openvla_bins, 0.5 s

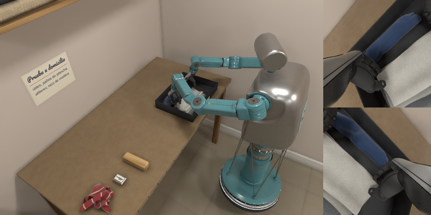R 234 -156 1847, 41 81 42, -73 1 68, 24, tips 15 27 124, 21 66 125, 4 67 125. L 113 -36 1726, 40 81 43, 73 -1 -68, 25, tips 15 -27 124, 21 -67 125, 4 -67 125. Base. Camera 2006, -6 -73 -68

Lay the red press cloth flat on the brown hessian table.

119 114 123 149 105 151 69 128 128 128 128 129 128 128 129 128 119 114 123 149 105 151 70 128 128 128 128 128 128 128 128 128 128 128 128
